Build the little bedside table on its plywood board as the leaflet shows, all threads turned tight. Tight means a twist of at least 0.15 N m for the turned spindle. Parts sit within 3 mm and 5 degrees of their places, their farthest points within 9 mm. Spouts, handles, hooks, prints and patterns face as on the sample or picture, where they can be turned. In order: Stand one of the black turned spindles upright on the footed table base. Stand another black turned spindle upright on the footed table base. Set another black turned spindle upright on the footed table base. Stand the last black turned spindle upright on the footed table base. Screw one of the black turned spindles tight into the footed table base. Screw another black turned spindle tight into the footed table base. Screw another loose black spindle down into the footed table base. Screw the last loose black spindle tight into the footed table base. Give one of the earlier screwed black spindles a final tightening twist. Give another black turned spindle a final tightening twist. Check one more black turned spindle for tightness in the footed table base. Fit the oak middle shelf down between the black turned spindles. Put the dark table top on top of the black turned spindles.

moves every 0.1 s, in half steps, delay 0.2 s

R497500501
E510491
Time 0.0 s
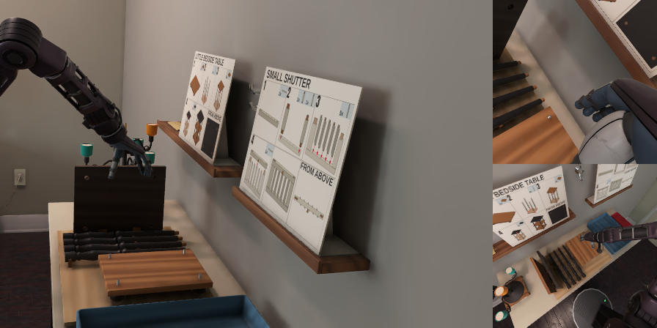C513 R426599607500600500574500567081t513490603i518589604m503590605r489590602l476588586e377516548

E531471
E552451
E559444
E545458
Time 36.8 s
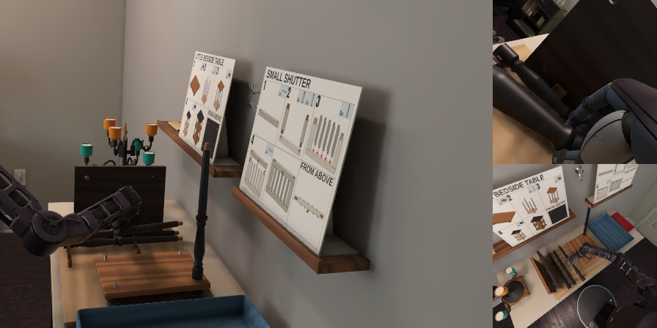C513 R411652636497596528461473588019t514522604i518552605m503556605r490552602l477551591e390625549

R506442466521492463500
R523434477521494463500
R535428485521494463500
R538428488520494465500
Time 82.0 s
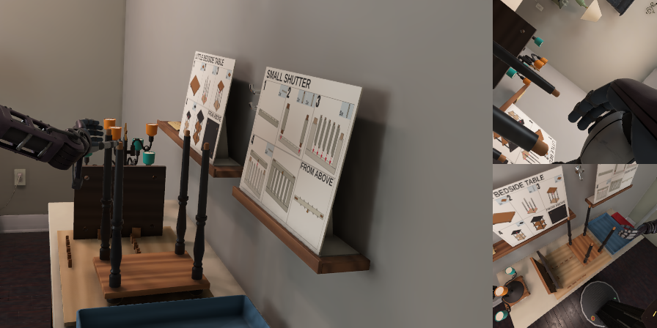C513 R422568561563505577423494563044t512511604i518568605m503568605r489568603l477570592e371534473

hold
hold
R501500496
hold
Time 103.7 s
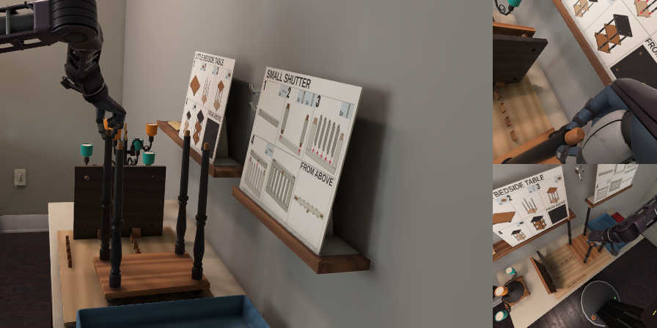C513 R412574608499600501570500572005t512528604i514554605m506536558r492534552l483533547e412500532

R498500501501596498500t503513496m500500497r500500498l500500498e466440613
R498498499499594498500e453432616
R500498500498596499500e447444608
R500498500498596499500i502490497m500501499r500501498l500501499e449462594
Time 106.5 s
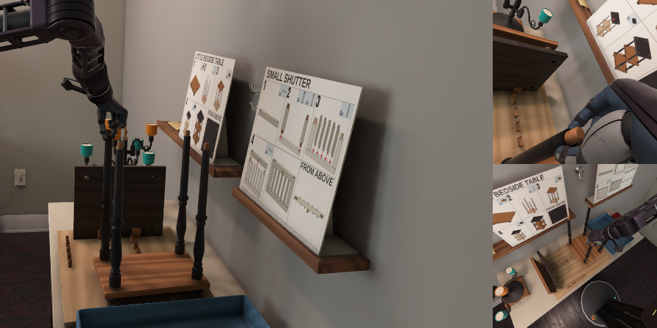C513 R412574608499600501545500589007t512527605i513556605m505537562r492534556l482532550e411498528

R496500501498570499500i501488496m500500497l501500498
R497500503500590500500t502512496r500500498l500500498e510516555
R497500503501594498500m500500497r500500498l500500498e501490577
R498500501501594498500r500500498l500500498e486458600
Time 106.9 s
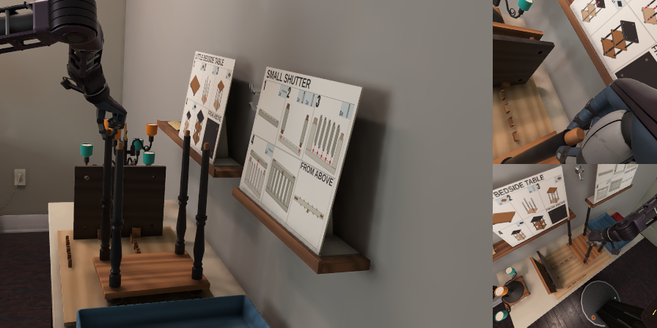C513 R412574608499600500564501577005t512527604i513554605m505537559r492534553l483533548e412501530

R498500501498596499500e473440613
R499498502498596499500t503513496m500500498r500500498l500500498e462438612
R499498502498596499500e453444609
R500498500501596498500e447454601
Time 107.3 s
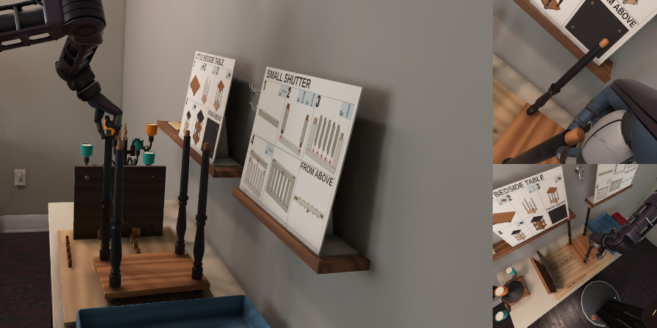C513 R412574608499600501597500524005t512527604i513553605m505537556r492534551l482533545e410495548

R500498500501590498500t502510497i501491498m500500499r500500499l500501499e454472583
R500498500500558500500t501503499i501497499l500501500
R500500500500518500500t500499500i500501500m500500501r500500501l500500501
R501500498500466500500t500497500i500503500r500500501
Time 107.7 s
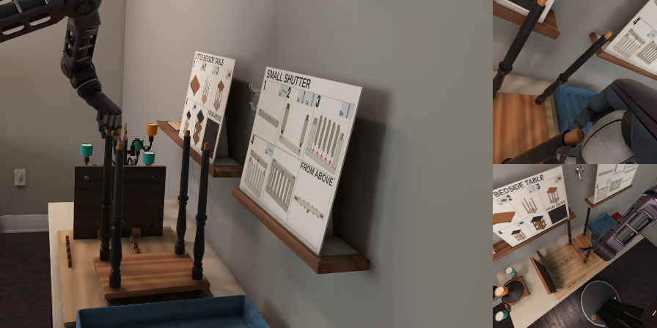C513 R412574608501600501592500461006t512527604i513553605m505537555r492534549l482533544e401486567

R498500499500430500500t501496500i500505500e506480464
R496498499500410500500i500503500e522494438
R496498501500404500500t500499500e536516415
R496500499500404500500t500498500m500500502r500500502l500500501e540528401
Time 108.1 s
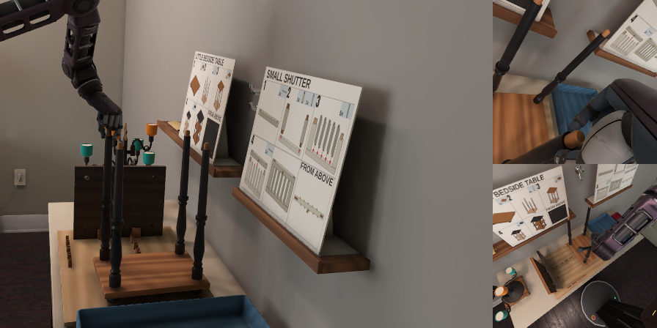C513 R412574608500600501596500472011t512523604i513556605m505537555r492534550l482533545e401485566

R498500499500404500500i499501500m500500504r500500503l500500503e537536396
R496500499500406500500i500501500m500500505r500500503e533544391
R498500501502406501500t501505500i500497500m500500505r499500504l500500504e523544394
R498500501502404501500t501505500e512540406
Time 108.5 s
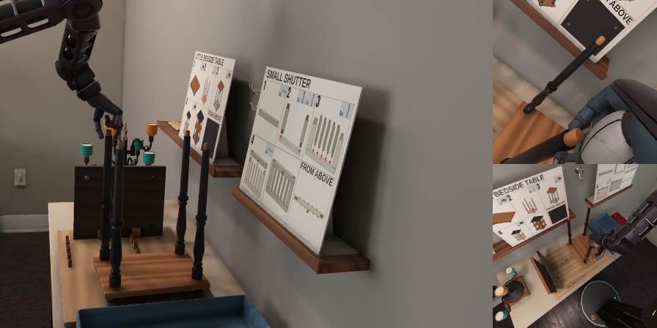C513 R412574608500600500593500536014t512521604i513558605m505537557r492533551l482533546e408489549

R498498501500410500500e503526428
R497498503500440500500t500504500i500496500
R497498503i500501500e502514480
Rt500503500i500501500
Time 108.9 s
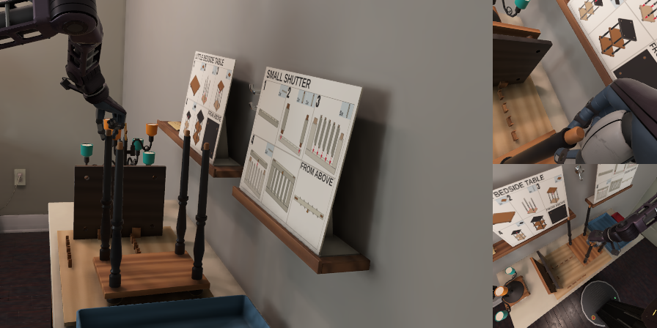C513 R412574608500600500554500584009t513525604i513556605m505537562r491533555l482533550e411496531

R496500501500502500500t500502499i500496499
Rt501507498i501491498m500500498r500500499l501500499
R498500501500508500500t502512496i502486496m500500497r500500497l501500498
R498500501500538500500
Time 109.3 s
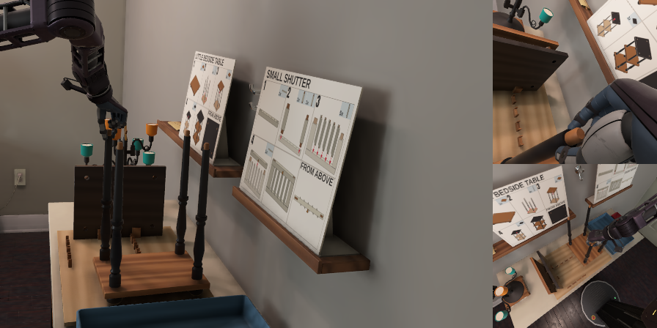C513 R412574608499600500545500589007t512527604i513556605m505537562r491534555l482533550e411498528

R498500501500570500500t501512496m500500497l501500498
R497500503500590500500r500500498l501500498e510514555
R497500503500594500500m500500497r500500498e501490579
R497498503500594500500r500500498l500500498e486460600
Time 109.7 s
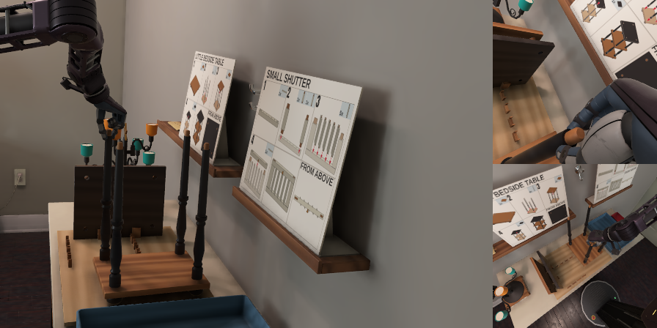C513 R412574608499600500564500577005t512528604i513554605m506537559r491533553l482533548e412501530

R499498502498596499500e473442611
R499500502499596498500t503512496m500500498r500500498l500500498e462442614
R498500501499594498500e450444611
R498498499500596500500e444450603
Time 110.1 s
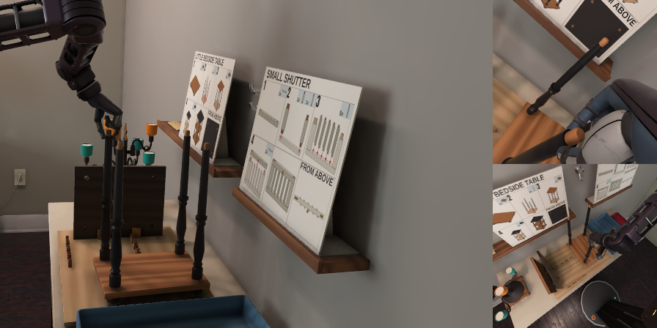C513 R412574608499600501597501523005t511527604i513554605m506537556r492533551l482533546e410495548

R500498500500590500500m500500498r500501498l500501499e454470583
R500498500500560500500
R500498500498526499500
hold
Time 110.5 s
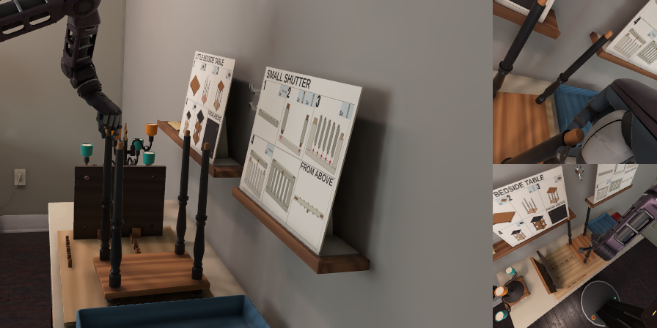C513 R412574608500600501592500461005t512527604i513553605m506537554r492533549l482533544e401486567

R498498499500500500500
hold
R500500500t502506499i501495499r500501500
R500500500500498500500t499500500i500499500r500500499
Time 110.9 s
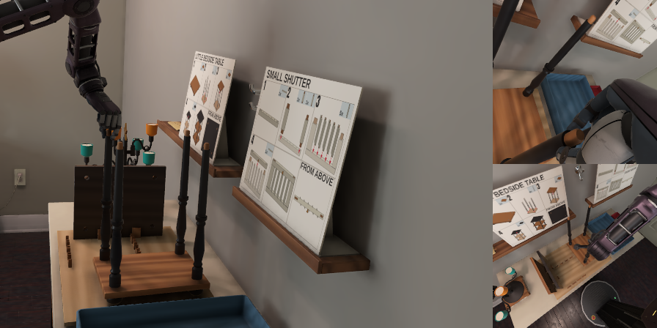C513 R412574608500600500587500451006t512527604i513553605m506537553r492534548l482534544e400486570

R501500498500476500500t500498500i500502500r500499500
R500500500500438500500t500496500i500504500r500499500
R498500499500406500500i500504500e520490437
R496500499500394500500i500502500e538514409
R496500499502392501500t500498500m500500501r500500501l500500501e546532388
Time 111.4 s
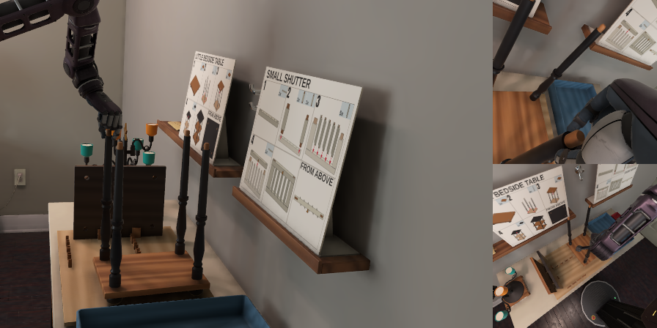C513 R412574608500600500594500467010t512523604i513555605m506537553r492534548l482534544e401485567

R498500499502392501500t501498500i500501500m500499505r500500502e545546378
R498500499502392501500m500499506r500500504l500499504e532546378
R496500501500392500500i499502500m500499506e521546388
R496498501500392500500t500505500i499497500m499501505r500500506l501499505e509538407
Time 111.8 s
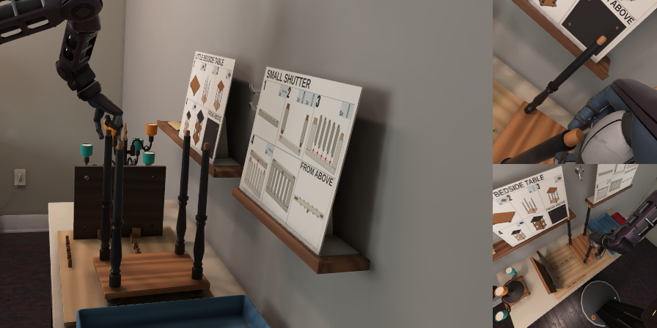C513 R412574608499600500593501537013t512521604i513557605m506537555r492533549l482534544e408490548

R496500501500390500500t500505500e498508439
R499498502502414501500t500505500m500501502
R501498504504454501500t500504500i500501500e494486492
Rt500504500i500501500
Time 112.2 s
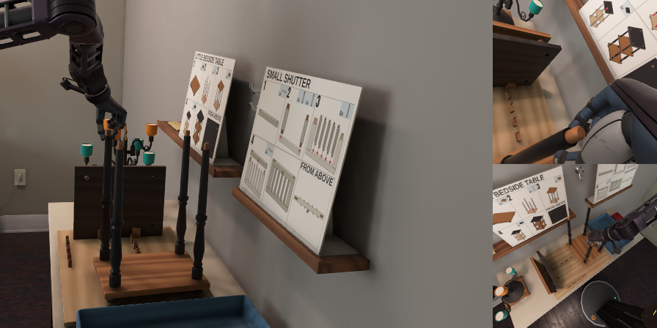C513 R412574607499600499544501590011t512523604i512557605m505536561r492533555l482533549e411496530

R498498501500500500500t500504500i500501500e504516487
Rt501502499i501497499e505520491
R498500501500504500500t501506498i501492499m500500499r500501499l500500499
R495502503500526500500t501510496i501488497m500500497r500500497l500500498e509534484
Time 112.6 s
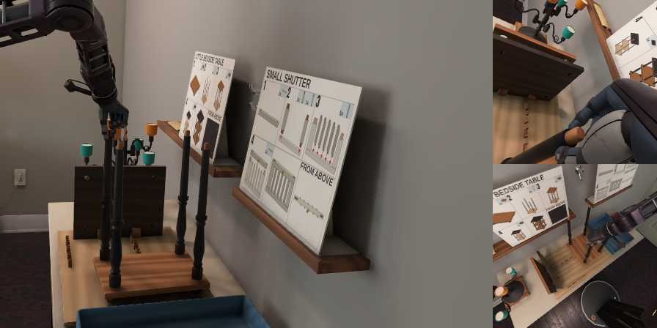C513 R412574608499600500525500597008t512527605i512558605m506537562r492533556l482533550e410494529

R495500503498566499500
R498500501498600499500t502511497i502490497m500500497l501500498
R499498504501614498500t503512497i502489497m500500497r500500498l501500498e512524560
R499498504501616498500i502488497r500500498e503486592
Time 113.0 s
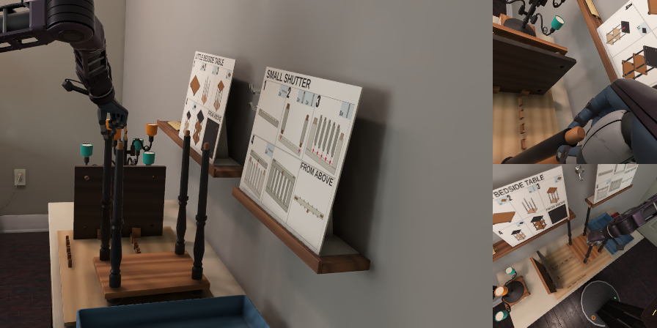C513 R412574608499600499543501590005t511528604i513555605m506537560r492534553l482533548e412501527

R499500504501616498500t502512496i501489497m500500497r500500498l500500498e484442624
R499500504499618498500r500500498l500500498e463416641
R499500502499618498500e441414643
R502498501498618499500t503513496m500500498r500500498l500501498e432430632
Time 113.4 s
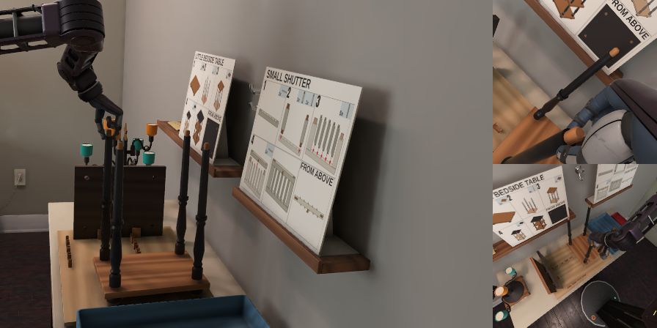C513 R412574608499600501594501535005t512528604i513554605m506537557r492533551l483533546e412500543

R502498501498616499500e446466603
R502498501498592499500t502507498i501495499m500500499
R502498501500550500500t500501500i500501500m500500501r500500501l500499501
R502498499500492500500t500498500i500502500l500499501
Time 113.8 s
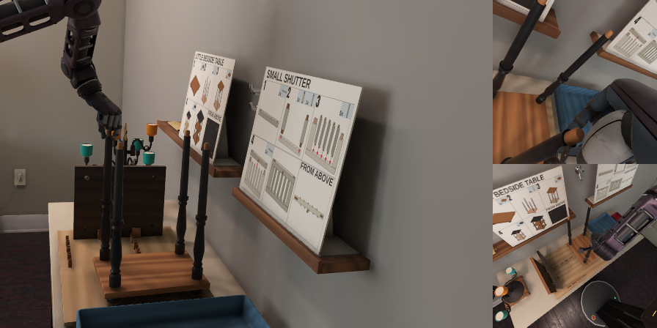C513 R412574608500600501591500459005t511527604i513554605m506537554r492533549l482534544e402487567

R501500498501436498500t501496500i500504500e499476475
R499500498500400500500i500504500
R496500499500386500500i500501500e531500417
R496498499500384500500e551532385
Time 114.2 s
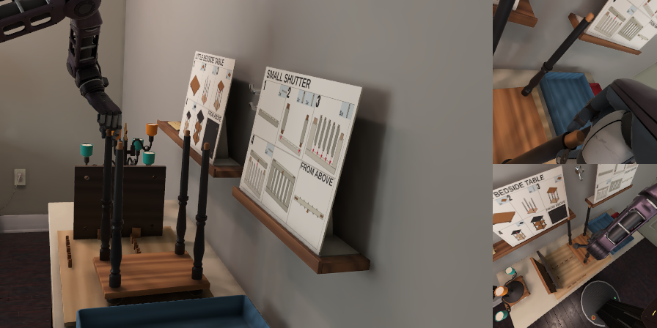C513 R413574608500600501589500455010t510523605i513556605m506537555r492533550l482533545e401486568

R498500499500382500500t501497500i499500500m500500503r500500502l500500501e550544375
R500500500500384500500i500501500m500500505r500500503e538548372
R498500501500384500500i500502500m500500505l500501503e527552375
R496500501502384501500t501506500i500496500m499500505r499501504l500500505e512542389
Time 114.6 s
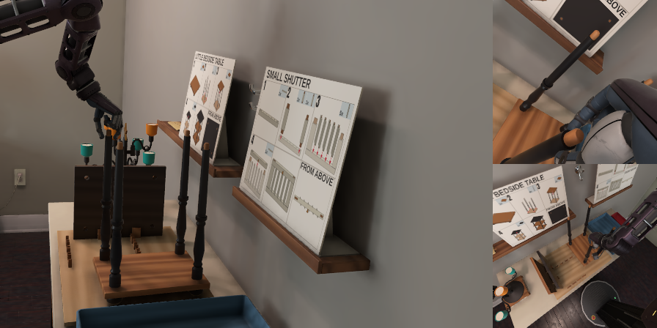C513 R412574608500600500595500530012t511522604i513557605m506537556r492533550l482533545e408489550

R496500501502386501500t501506500i500496500e500514427
R499498502502408501500
R501496504502448501500t500504500i500501500r500500501e494486490
Rt500504500
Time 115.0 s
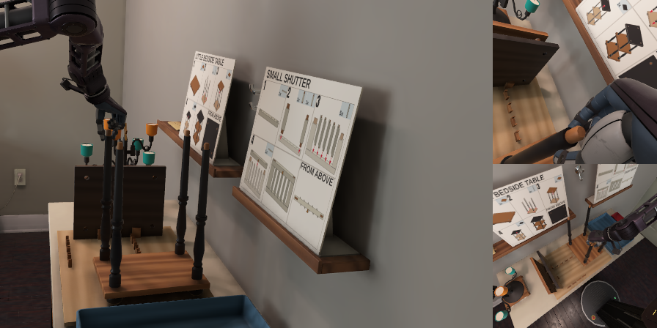C513 R412575607499600499547501589010t513524604i513557605m505536562r492534555l482533550e411496530

Rt500504500e504516487
R498500499500504500500t500503499i500496499l500500499
R498500501t501507497i501491498m500500498r500500498l501500498
R497500503500522500500t501511496i501487497m500500497e508534486
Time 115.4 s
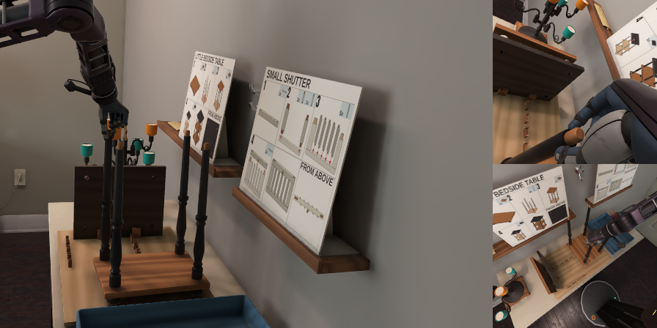C513 R412574608499600500525500597008t513527605i513558605m505537563r492534556l482533550e410495528

R497500503498560499500t501512496i502487497r500500497l501500498
R498500501500598500500m500500497l501500498
R499498502501614498500t503512496r500500498e512524555
R497498503501618498500m500500497r500500498l500500498e503488592
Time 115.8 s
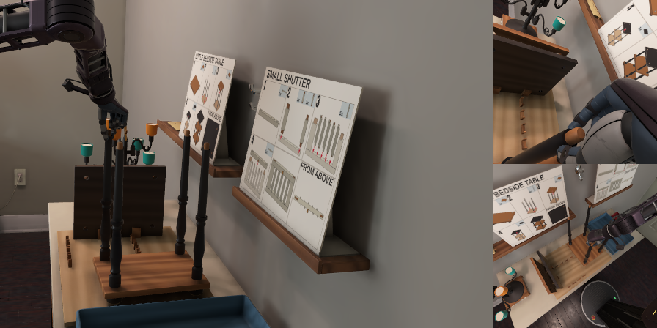C513 R412574608499600499541501591005t511528604i513554605m505537560r492534554l482533548e412501527

R497498503501616498500r500500498l500500498e484442622
R499500504499616498500e466420638
R499498502498618499500m500500498r500500498l500500498e445414643
R500498500498618499500e434428631
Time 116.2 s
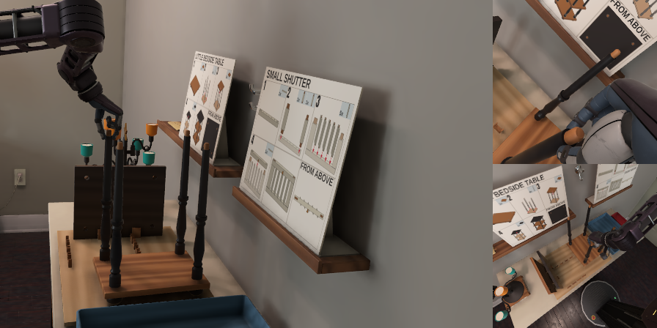C513 R412574608499600501593501537005t511528604i514554605m505537557r492533551l482533546e412500542

R502498501499618498500t504513496i500490497m500500498r500501498l500501498e443458609
R502498501499598498500
R502498501500556500500t505513496m500501498
R502498499499520502500
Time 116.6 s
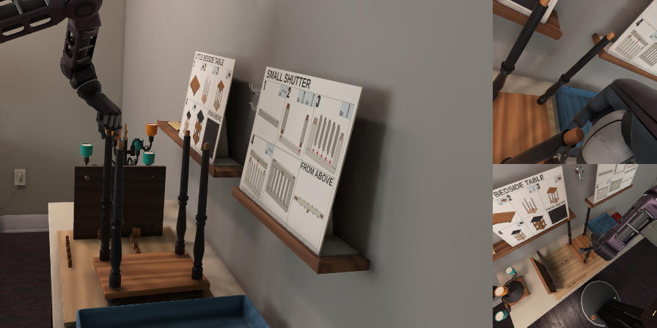C513 R412574608500600501592500461005t511527604i514553605m505537555r492534549l482533544e402487567

Rr500501499l500501500
hold
Rt503511497i501493498
R502500501t501504499i501497499
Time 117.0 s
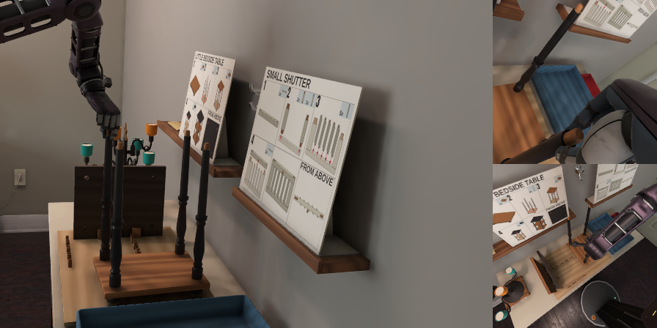C513 R412574608500600500580500439006t512527604i513553605m505538553r492534548l482534543e401488571

R502500501500494500500t500499500i500501500r500499501l500499500
R502500501500458500500t500497500i500503500e498482485
R500500500500418500500t500496500i500505500
R499500498500392500500i500504500
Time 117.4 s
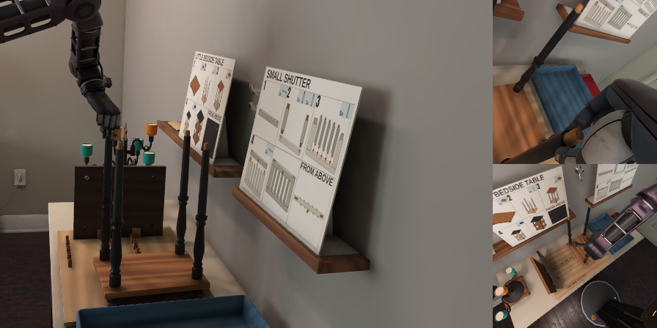C513 R412574608500600500580500440008t512525605i513554605m505538553r492535548l482534543e401488571

R496500499500384500500t500498500i500502500e543514400
R496498499502384501500t500498500m500499502r500500501l500500501e550534379
R498500499502384501500m500500505r500500502l501498502e547546370
R498500499502384501500i500501500m500500505r500501504l501499504e532548370
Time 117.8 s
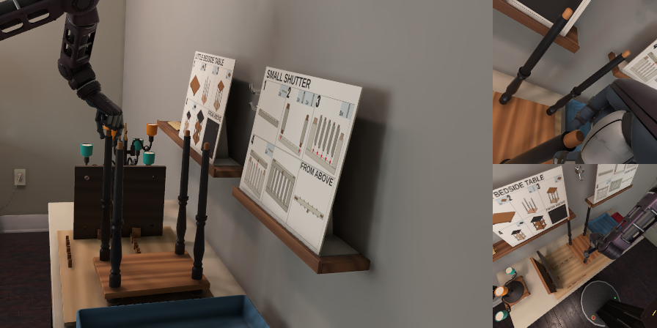C513 R412574608500600500600500500014t512522605i513558605m505538553r492534549l482534543e404486560

R498500501500384500500t501506500i500497500m500500508r500500506l501500506e521550379
R498500501500384500500e509538403
R498500501500388500500
R499498504502424501500t500505500i500501500m500500501l500500501e493484481
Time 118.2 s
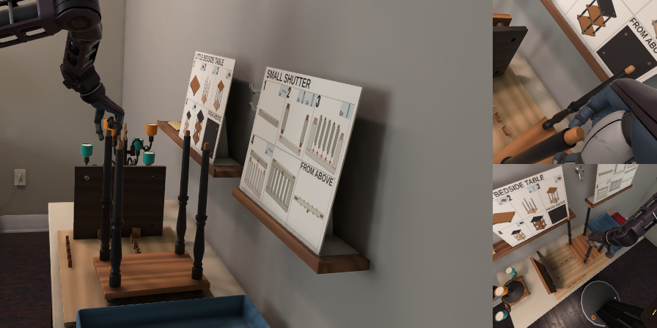C513 R412575608499600500571501570014t512521605i513558605m505537559r492534553l482532547e411495536

Rt500504500
Rt500504500
R498498499502502501500t500504498i500496499e503516490
Rt501509497i501491498m500500498r500500498l500500498e504520485
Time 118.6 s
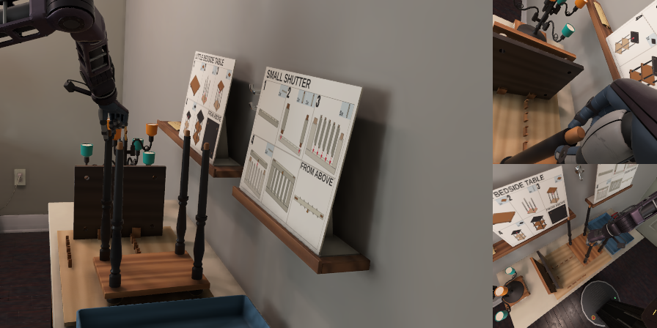C513 R412574608500600500525500597008t513527605i513558605m505537562r492534555l482533550e410494529

R498500501500506500500t501511496i501489497m500500497e506526485
R497500503498540499500r500500497e511544491
R497500503498582499500m500500497l501500498
R498498501500610500500t502511496i502489497r500500498e515544535
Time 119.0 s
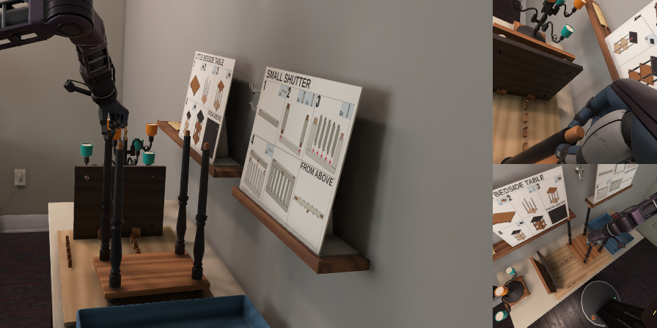C513 R412574608499600500527500596005t513529604i513556605m505537561r492534554l482533549e411497527

R499498504501616498500t502512496m500500497r499500498l501500498e509508573
R498498506501616498500i501489497r499500498l500500498e494462609
R499498504501616498500m500500497r500500498e476430630
R499498502499616498500e454412641
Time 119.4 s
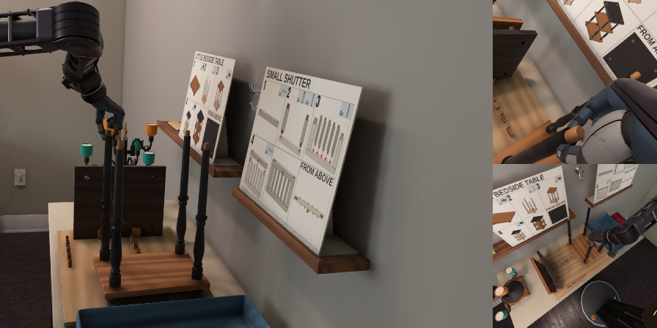C513 R412574608499600500579501562005t512529604i514555605m505537558r492534552l483533547e413505533

R502498501498616499500t503513496m500500498r500501498l500500498e436414640
R502498499498618499500e434438625
R502498501499614498500t503510497i501492498m500500499
R502498499498578499500t501504499i500497500r500499500l500500501
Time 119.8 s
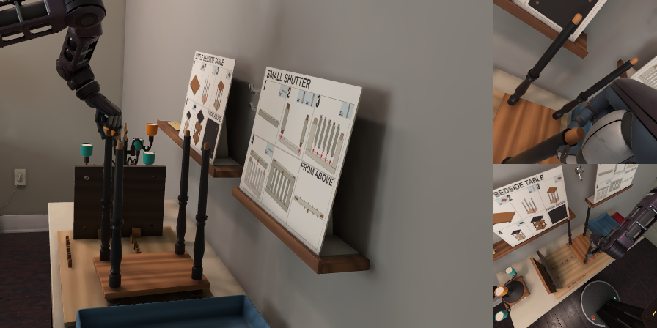C513 R412574608499600501599501489005t512528604i513554604m505537555r492534550l482533545e406490559

R502498499500530500500t500499500i500501500m500500501r500499501
R503498497500468500500t500497500i500503500m500500501e494482490
R501500498500420500500t501498500i500505500
R498500499500392500500i500502500
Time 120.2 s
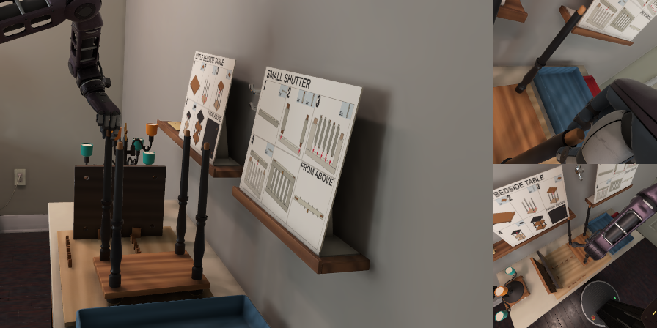C513 R412574608500600501581500441007t511526605i513554605m505537554r492534549l482533545e401489570

R496500499499382502500t500500499i500499500e542514402
R496498499500382500500e550534379
R499500498502384501500t500497500i500499500m500500502r500500502l500500501e544546371
R498500499500384500500i500501500m500500504l500500502e532548372
